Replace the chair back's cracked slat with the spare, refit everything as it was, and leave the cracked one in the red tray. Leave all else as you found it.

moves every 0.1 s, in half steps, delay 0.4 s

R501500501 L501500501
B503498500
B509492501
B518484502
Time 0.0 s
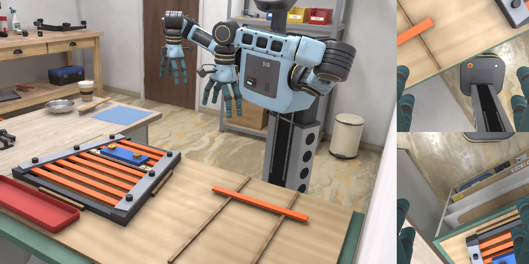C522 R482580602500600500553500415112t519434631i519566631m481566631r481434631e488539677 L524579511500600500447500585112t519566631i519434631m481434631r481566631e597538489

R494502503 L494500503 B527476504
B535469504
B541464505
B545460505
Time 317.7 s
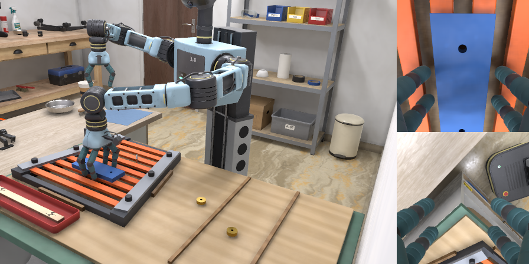C522 R406592613500600500597500526060t519462631i519538631m481537631r481462631e413552688 L433627494500600500449500414068t519542631i519458631m481458631r481542631e509565502

L501500501t500489500i500511500m500511500r500489500
L500502503t500495500i500508500m500507500r500492500
L500500503t500496500i500504500m500503500r500496500
Lt500496500i500505500m500505500r500495500
L501496501t500492499i500511499m500511498r500489499
L501494501t500485497i500522495m500523495r500478495
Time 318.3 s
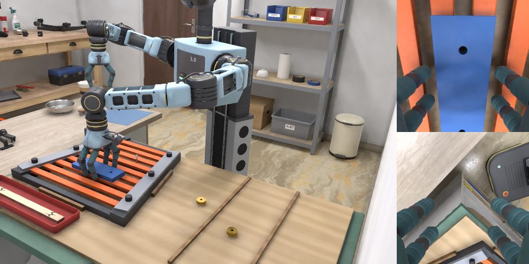C522 R406592613500600500597500526060t519462631i519538631m481537631r481462631e413552688 L433627494500600500449500414065t519540631i519459631m481460631r481541631e509565502

L501480501t500480495i500531491m500531491r500469491
L504464504
L518444525
L534432551
L557442589
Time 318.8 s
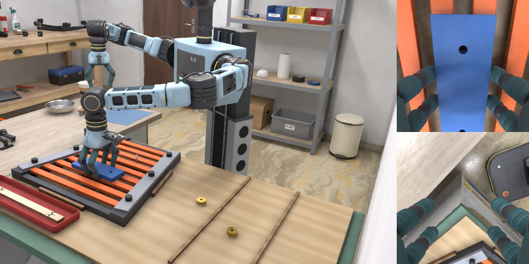C522 R406592613500600500597500526060t519462631i519538631m481537631r481462631e413552688 L433627494500600500449500414051t519533631i519466631m481466631r481534631e509565502

L573460618
L576486621
L567504604e536494488
L545516569501502499500
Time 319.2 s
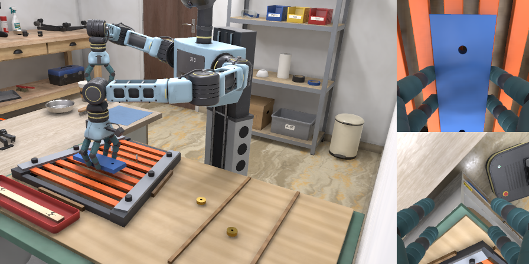C522 R406592613500600500597500526060t519462631i519538631m481537631r481462631e413552688 L435620498500600500449500414050t519533630i519467631m481467631r481533631e512562501

L524520536
L510518515
L504514504
hold
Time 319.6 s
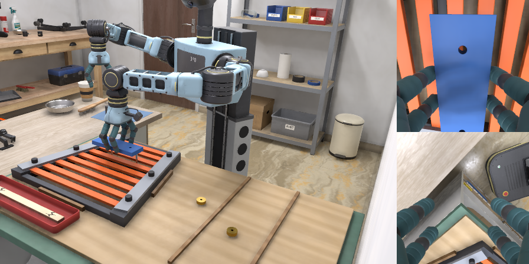C522 R406592613500600500597500526060t519462631i519538631m481537631r481462631e413552688 L445616516499600499449499414050t519533630i519467631m481467631r481533631e520560498

hold
hold
hold
L501502501500498500500
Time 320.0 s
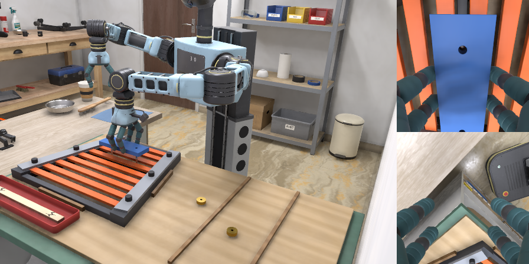C522 R406592613500600500597500526060t519462631i519538631m481537631r481462631e413552688 L448619520500600500449500414050t519533630i519467631m481467631r481533631e521560497

L501506501
L501508501
L501508501
L501508501
L501506501
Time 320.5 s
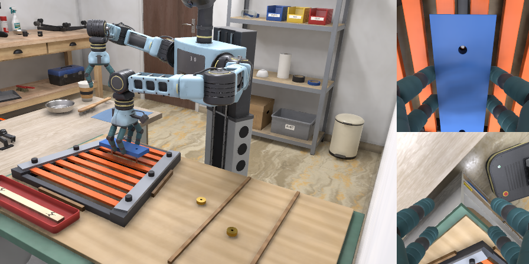C522 R406592613500600500597500526060t519462631i519538631m481537631r481462631e413552688 L448620520500600500449500414050t519533630i519467631m481467631r481533631e521561497

L501504501
hold
hold
hold
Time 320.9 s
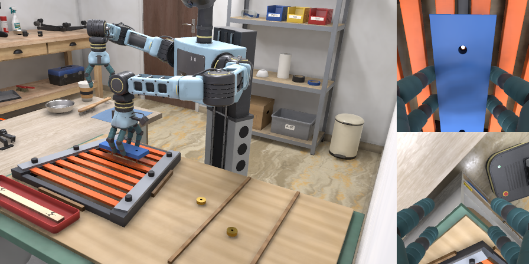C522 R406592613500600500597500526060t519462631i519538631m481537631r481462631e413552688 L448622520500600500449500414050t519533630i519467631m481467631r481533631e521561497

L501502501
L501506501
L503510500
L503510500
hold
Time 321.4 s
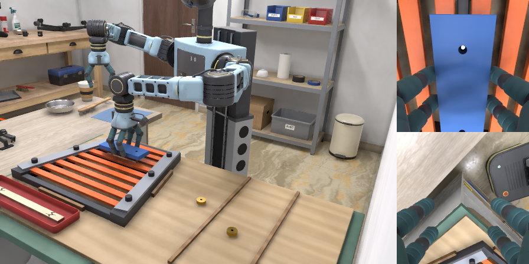C522 R406592613500600500597500526060t519462631i519538631m481537631r481462631e413552688 L448622520500600500449500414050t519533630i519467631m481467631r481533631e521561497

hold
hold
hold
L501502501
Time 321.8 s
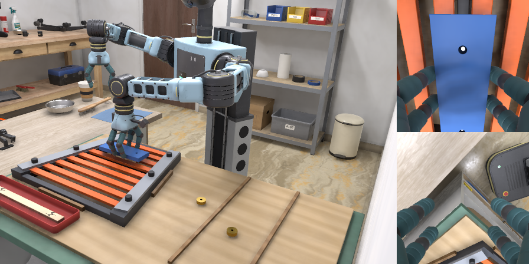C522 R406592613500600500597500526060t519462631i519538631m481537631r481462631e413552688 L448624520500600500449500414050t519533630i519467631m481467631r481533631e521562497

L501506501
L501512501
L503512500
L503512500
L503510500
L501508501
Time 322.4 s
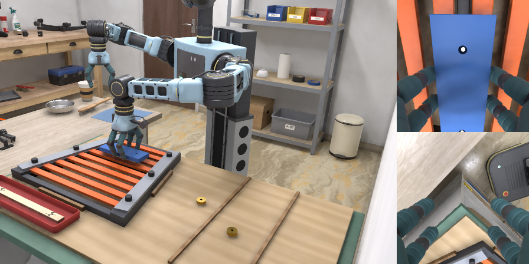C522 R406592613500600500597500526060t519462631i519538631m481537631r481462631e413552688 L448625520500600500449500414050t519533630i519467631m481467631r481533631e521562497

L503506503
hold
hold
hold
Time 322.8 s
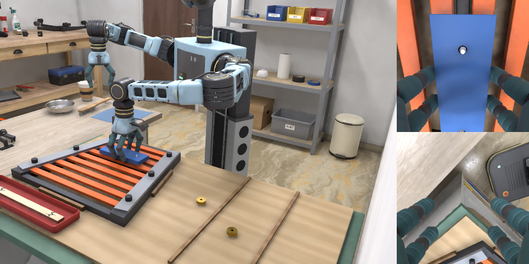C522 R406592613500600500597500526060t519462631i519538631m481537631r481462631e413552688 L448627520500600500449500414050t519533630i519467631m481467631r481533631e521563497

L501500501t500486497i500523494m500523494r500478494
Lt500495500i500508499m500508499r500492499
Lt500501500i500499500m500499500r500501500
L503496500t500503500i500497500m500497500r500503500
L503478500t500505500i500495500m500495500r500505500
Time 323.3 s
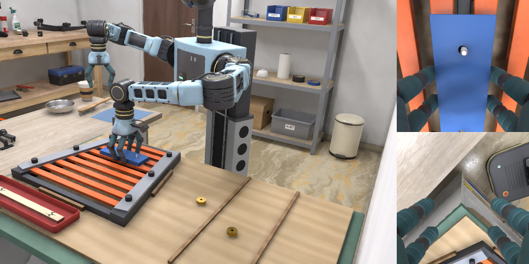C522 R406592613500600500597500526060t519462631i519538631m481537631r481462631e413552688 L448628520500600500449500414050t519533630i519466631m481467631r481533631e521564497

L507458496t500506500i500494500m500494500r500507500
L526446475r500505500
L551446449i500498500m500497500
L577462418m500499500
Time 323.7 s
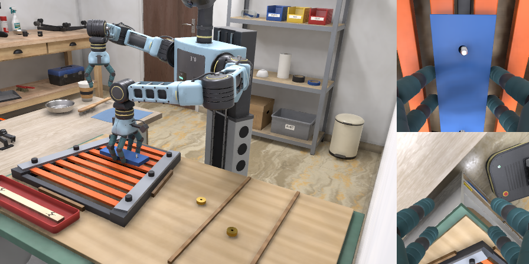C522 R406592613500600500597500526060t519462631i519538631m481537631r481462631e413552688 L448627520500600500449500414055t519535631i519464631m481464631r481535631e521564497

L596480398
L605492388
L611498385
L612500383
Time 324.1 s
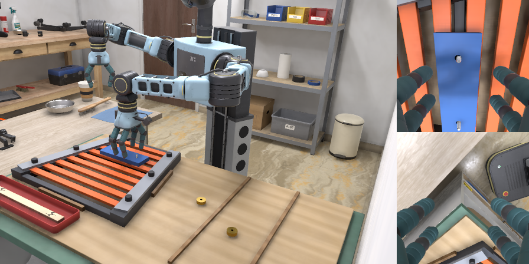C522 R406592613500600500597500526060t519462631i519538631m481537631r481462631e413552688 L453619515499600500449500414065t519540631i519460631m481459631r481540631e525561496

L612500383
L612498383
L612500383
L612500383
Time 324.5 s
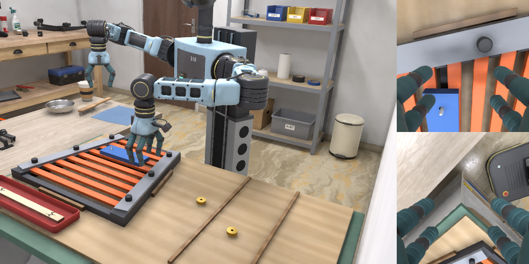C522 R406592613500600500597500526060t519462631i519538631m481537631r481462631e413552688 L469618497499600500449500414065t519541631i519460631m481459631r481540631e544562494

L612500383
L612498383
L612500383
L612500383
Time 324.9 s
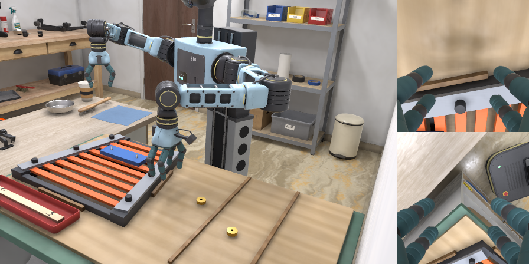C522 R406592613500600500597500526060t519462631i519538631m481537631r481462631e413552688 L487618478499600501449500414065t519541631i519460631m481459631r481540631e560563497

L612502383
L608516388
L600532396
L573550426
